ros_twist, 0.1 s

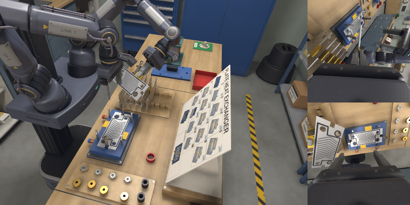R 380 -158 231, 0 0 -100, -7 -100 0, 92. L 446 -13 210, -47 -66 -59, -35 -47 81, 3. Base. Camera 668 -753 756, -15 72 -67, 97 24 4

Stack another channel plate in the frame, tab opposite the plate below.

right_twist: {linear: {x: -0.005, y: 0.060, z: 0.044}, angular: {x: 0.00, y: -0.01, z: 0.06}}
right_gripper: {position: 0.092}
left_twist: {linear: {x: -0.042, y: -0.051, z: -0.001}, angular: {x: -0.75, y: 0.37, z: 0.82}}
left_gripper: {position: 0.000}
cmd_vel: {linear: {x: 0.000, y: 0.000}, angular: {z: 0.00}}
